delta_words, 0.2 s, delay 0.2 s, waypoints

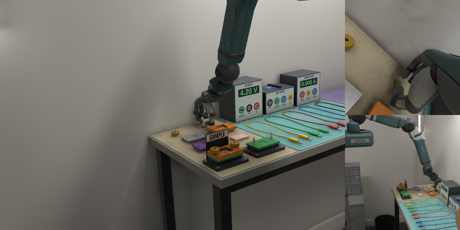R 82 423 1257, -1 100 2, -52 -3 86, 11, tips 17 29 107, 17 65 108, 6 44 75. Camera 430, -2 29 96, 100 8 0

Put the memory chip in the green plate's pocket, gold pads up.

R right 1 down 13 open 1t500500500i500500500m500500500
